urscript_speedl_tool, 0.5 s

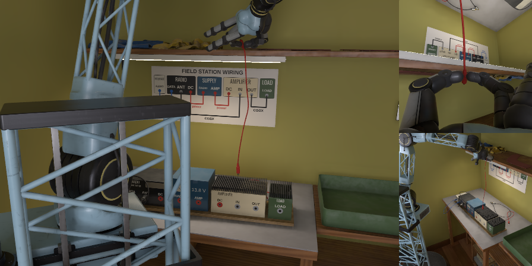R 152 -1 1326, -19 61 77, -98 -4 -20, 5, tips 0 -16 158, 30 127 155, 0 12 160, -30 127 155. Base. Camera 636, 0 24 97, 100 -1 0

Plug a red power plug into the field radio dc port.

speedl(in_tool([0.010, -0.044, 0.028, 0.00, 0.00, 0.00]), a=5)
rq_move(255)
set_thumb([0.000, 0.000, 0.000])
set_index([0.000, 0.000, 0.000])
set_middle([0.000, 0.000, 0.000])
set_ring([0.000, 0.000, 0.000])
set_base([0.000, 0.000, 0.000])
